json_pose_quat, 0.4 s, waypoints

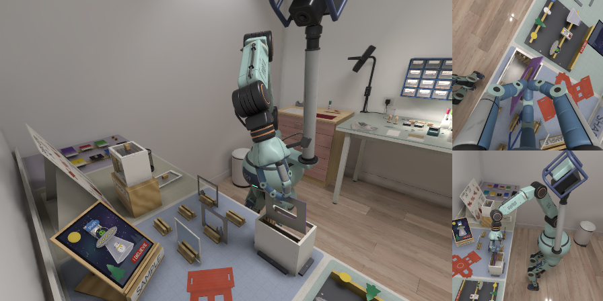R 365 443 201, -8 41 -91, 99 16 -1, 0, tips 0 -9 147, 6 4 145, -5 4 146. Base. Camera 758 742 534, -54 -74 -40, -80 60 -3
{"arm": {"position": [0.365, 0.443, 0.201], "rotation": [0.167, -0.635, -0.742, -0.135], "gripper": 0.000, "thumb": [0.000, -0.009, 0.147], "index": [0.006, 0.004, 0.145], "middle": [-0.005, 0.004, 0.146]}, "base": [0.000, 0.000, 0.000]}

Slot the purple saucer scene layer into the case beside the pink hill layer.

{"arm": {"position": [0.366, 0.442, 0.193], "rotation": [0.155, -0.638, -0.744, -0.123], "thumb": [0.000, 0.002, 0.141], "index": [-0.005, -0.003, 0.138], "middle": [0.006, -0.004, 0.138]}}
